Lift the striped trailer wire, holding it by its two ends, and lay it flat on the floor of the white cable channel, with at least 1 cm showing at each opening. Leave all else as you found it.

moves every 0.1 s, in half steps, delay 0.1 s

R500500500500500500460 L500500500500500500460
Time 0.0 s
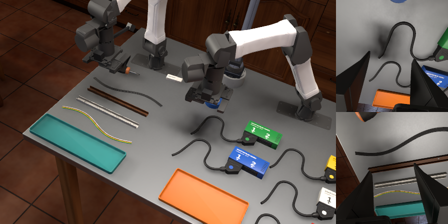C546 R472720513500600499592500461073 L555720477499600501592501461075

R496500497500508498460 L489500494497508504460
R491500492501522496460 L471500484490518510460
R481500482501534494480 L448502473484530519469
R471500473502546492500 L430506465478540526500
R464502468504552493500 L416510460477546530500
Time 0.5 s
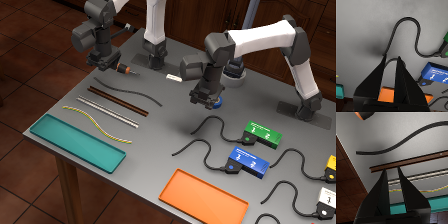C546 R469720511501600500587499451021 L550720475493600497588505453020

R460504465504556493500 L409510457477550532500
R461508463504558491500 L405512456477552532500
R461512463504560491500 L403514455477552532500
R461516461504560491500 L403516455477552532500
R460518459504560491500 L403516455479552532500
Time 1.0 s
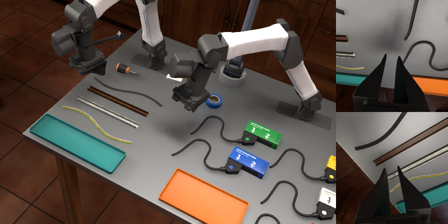C546 R460722504505600501568497426021 L535722468474596490571512431020

R460520459504560491500 L405516454479552534500
R458522457504560491500 L405516454479552534500
R458524458504560491500 L407518454478554536500
R458526458504560491500 L405522458478554536500
R455528460504560491500 L402524459478554536500
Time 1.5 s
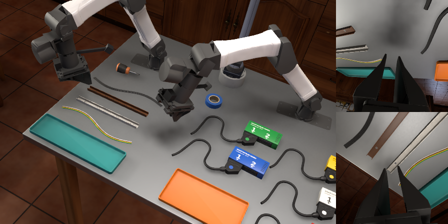C546 R450727497508600500540497409021 L521726460456589489548513413020

R455530460506560491500 L399528463478556536500
R455534460506562491500 L399530463476554538500
R458534458506560491500 L399526465476554538500
R459536461504558491500 L405526466476552538500
R463534462504554491500 L411528465477548534500
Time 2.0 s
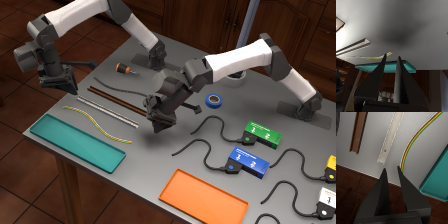C546 R440733489511599499509498400021 L506733454439579494520508402020

R468532467504548493500 L425526470480542528500
R475530474504540493500 L440522475483534523500
R483524482 L457518483
R488516489501520494500 L469514490
R493510494501512496500 L479508494
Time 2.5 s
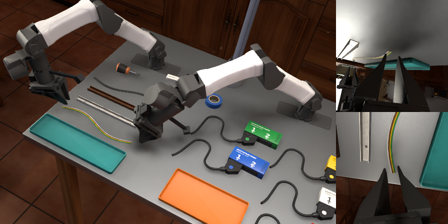C546 R434739485513599498488500401021 L497739449430571499502500400020

hold
R502502498
L494500499
hold
R494506501500498502500 L491504502500500500500
R481516502500492510500 L486510507502492498500
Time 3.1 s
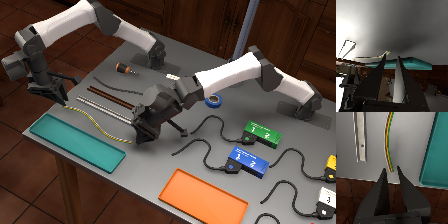C546 R433740485514599498486500401021 L496739449429570499501500400020

R474528507499488514500 L475516511502488498500
R471538510499486516500 L469524510503484496500
R474536509499488514500 L469524510502486498500
R476528505 L474520507502490500500
R483520503 L485516503500492500500
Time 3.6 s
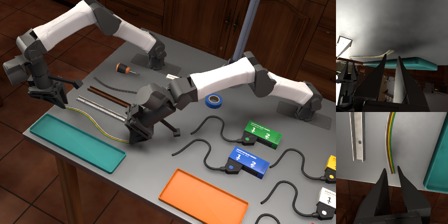C546 R431745486510600499490500400021 L489741451427569496505500400020

R490520500499496506500 L488512500500496502500
R494518501 L490510498
R495520503502498500500 L494512499
R497522505
hold
